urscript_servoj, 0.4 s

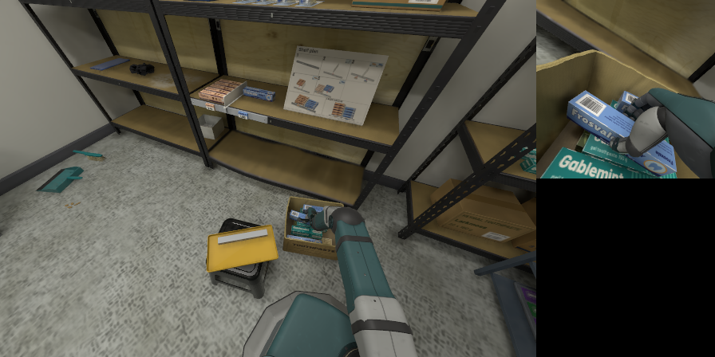R joints -31 89 70 -20 21, 594 349 119, -2 24 -97, 97 24 4, 35, tips 16 21 124, 21 71 125, 4 71 126. Torso joints 179. Base. Head 35 49. Camera 4 218 1129, 54 38 -75, 58 -81 0
servoj([-0.5379, 1.5546, 1.2198, -0.3554, 0.3711])
rq_move(162)
set_thumb([0.016, 0.021, 0.124])
set_index([0.021, 0.071, 0.125])
set_middle([0.004, 0.071, 0.126])
set_torso([0.179])
set_base([0.000, 0.000, 0.0000])
set_head([0.6182, 0.8489])

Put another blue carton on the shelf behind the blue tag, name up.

servoj([-0.5319, 1.5414, 1.2134, -0.3066, 0.1589])
rq_move(202)
set_thumb([0.016, 0.034, 0.122])
set_index([0.021, 0.063, 0.124])
set_middle([0.004, 0.067, 0.124])
set_head([0.6171, 0.8489])
